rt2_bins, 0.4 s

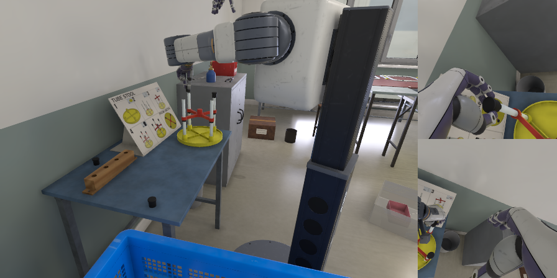R 544 -307 1373, 0 0 -100, 100 0 0, 96, tips 15 -12 123, 21 106 124, 4 106 125, -13 107 122, -28 104 102. L 672 -180 1008, 0 0 -100, -84 54 0, 19, tips 15 -31 124, 24 -65 125, 5 -64 125, -10 -43 56, -22 -42 51. Base. Camera -217 753 1273, 57 -71 -41, -78 -63 1

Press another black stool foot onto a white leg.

0 128 128 128 128 128 128 0 128 128 128 128 128 128 128 128 128 128 128 128 128 128 128 126 126 122 128 128 128 245 129 128 128 128 128 128 128 128 128 128 128 128 128 128 128 128 128 128
